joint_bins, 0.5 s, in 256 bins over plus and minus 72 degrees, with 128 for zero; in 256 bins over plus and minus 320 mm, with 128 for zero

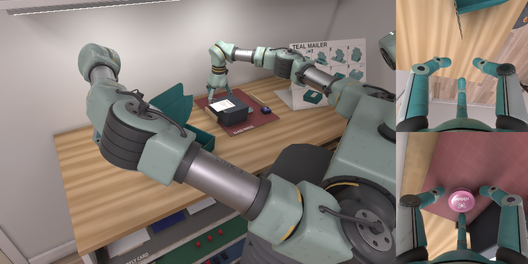R joints 90 34 -96 45 -119 104 0, 644 -376 25, 0 0 -100, -93 38 0, 75, tips 0 -45 147, 40 23 146, -39 23 146. L joints 111 21 -111 57 -102 111 -164, 620 197 169, -3 0 -100, -94 -35 3, 48, tips 0 32 146, 28 -16 147, -27 -16 147. Torso joints 259. Base. Camera 117 521 650, 45 -65 -62, -81 -59 3

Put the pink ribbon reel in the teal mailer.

128 128 128 128 128 128 128 64 128 136 128 121 124 128 135 124 128 128 128 128 128 128 128 128 87 128 128 128 128 128 128 128 128 128 128 128 128 128
